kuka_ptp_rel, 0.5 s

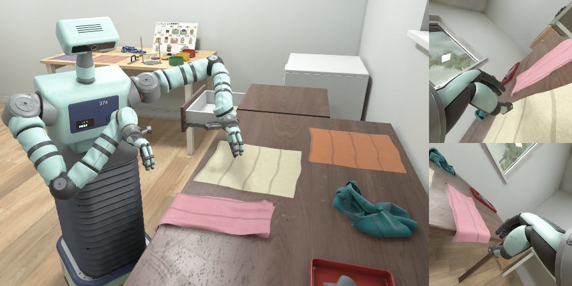R joints 67 7 -50 119 49 -163 131, 500 34 892, 50 -6 -86, 86 -10 50, 27, tips 13 20 104, 17 59 105, 4 59 105. L joints 75 103 -76 119 151 16 -62, 591 322 887, 54 -22 -81, -75 30 -59, 26, tips 13 -20 104, 18 -59 105, 3 -59 106. Torso joints 122. Base. Camera 1400 -387 1437, -72 55 -43, 61 80 0

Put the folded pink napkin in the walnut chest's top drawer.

R: PTP_REL {A1 0.16, A2 -0.17, A3 -0.10, A4 -0.33, A5 -0.03, A6 0.04, A7 0.03}
R: GRIP(26.2)
L: PTP_REL {A1 -0.44, A2 -0.01, A3 0.35, A4 -0.23, A5 -0.69, A6 -0.23, A7 0.84}
SET_base({forward 22.2, left -154.4, turn_left 15.61})
